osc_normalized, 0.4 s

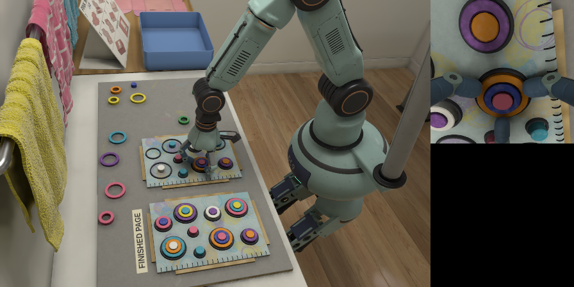R 373 -16 27, 0 0 -100, 78 63 1, 48, tips 0 -32 133, 28 16 134, -28 16 134. Base. Camera 638 716 839, -28 -68 -68, -95 30 9

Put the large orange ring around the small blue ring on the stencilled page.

[-0.001, 0.000, 0.030, 0.000, 0.000, 0.000, 0.28, 0.000, -0.035, 0.023, 0.044, 0.023, 0.024, -0.043, 0.023, 0.024, 0.000, 0.000, 0.000]
